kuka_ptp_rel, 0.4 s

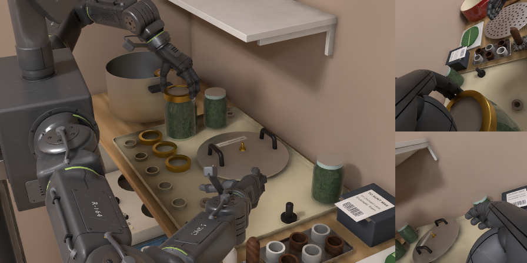R joints 98 94 -121 137 -24 11 171, 375 -161 224, -9 93 -34, 100 9 -1, 81, tips 12 -19 99, 18 98 99, 4 98 100, -10 99 97, -23 94 81. L joints 118 73 -98 140 94 -61 26, 375 161 285, 0 0 -100, -71 71 0, 68, tips 12 0 105, 20 -80 106, 5 -80 105, -9 -36 47, -18 -35 43. Torso joints 794. Base. Camera 29 -984 832, 28 83 -49, 94 -34 -3

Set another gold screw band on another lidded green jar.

R: PTP_REL {A1 0.00, A2 -0.08, A3 0.00, A4 -0.04, A5 0.02, A6 -0.04, A7 0.01}
L: PTP_REL {A1 -0.03, A2 0.00, A3 -0.02, A4 -0.07, A5 0.01, A6 0.02, A7 -0.07}
L: GRIP(52.6)
SET_base({forward -1.2, left 9.6, turn_left 0.50})
